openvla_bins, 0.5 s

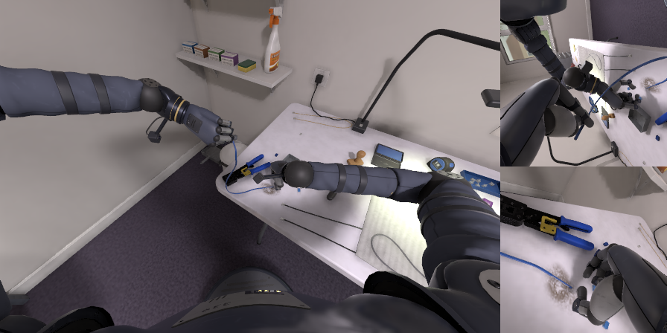R 97 61 645, 0 62 78, -14 -78 62, 6, tips 18 32 107, 18 62 108, 6 44 74, -10 40 66, -22 39 60. L -51 -83 483, 69 1 72, -53 -67 52, 0, tips 8 -54 119, 19 -36 119, 6 -46 64, -10 -43 56, -22 -42 51. Base. Head -6 52. Camera 1320, 0 -62 -78

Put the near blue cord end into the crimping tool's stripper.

120 144 149 127 129 130 18 128 128 128 128 128 128 128 128 128 128 128 128 128 128 128 128 128 128 128 128 128 0 128 128 128 128 128 128 128 128 128 128 128 128 128 128 128 128 128 128 128 128
